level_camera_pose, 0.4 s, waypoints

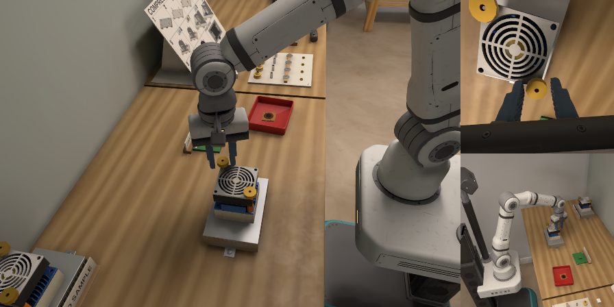R -47 507 481, 0 100 1, -99 0 -15, 33. Camera 650, -4 71 70, 100 6 0
R488627370500600501401500485033

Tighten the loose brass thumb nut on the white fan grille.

R488627370500600501454501411033
